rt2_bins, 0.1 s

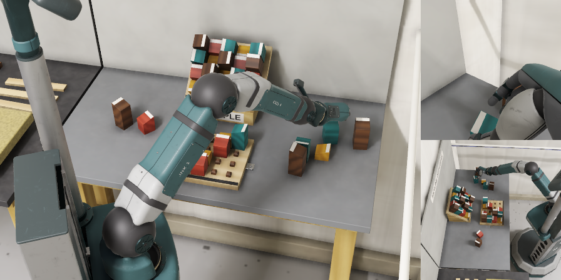R 691 380 99, 15 64 -75, 97 -22 0, 31, tips 15 15 124, 15 78 125, 6 43 74. Base. Camera 52 -913 1270, 16 73 -66, 97 -25 -4

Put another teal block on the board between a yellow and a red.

0 128 128 128 128 128 128 172 128 128 128 128 128 128 128 128 128 128 128 128
